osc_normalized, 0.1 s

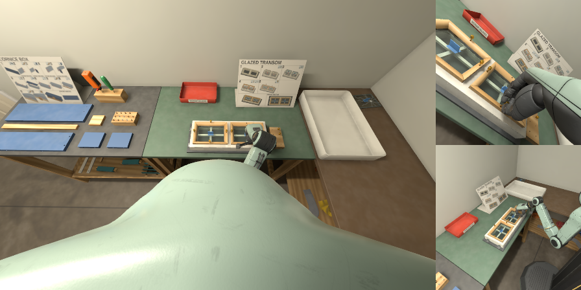R 502 -179 106, 5 -9 -99, 100 0 5, 2, tips 19 45 148, 31 65 150, 8 67 150, -13 51 69. Base. Head 0 62. Camera 94 0 814, 47 0 -88, 0 -100 0

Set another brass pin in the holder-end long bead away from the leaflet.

[0.004, -0.003, -0.012, 0.000, 0.000, 0.000, 1.00, 0.000, 0.000, 0.000, 0.000, 0.000, 0.000, 0.000, 0.000, 0.000, 0.000, 0.000, 0.000, 0.000, 0.000, 0.000, 0.000, 0.000]
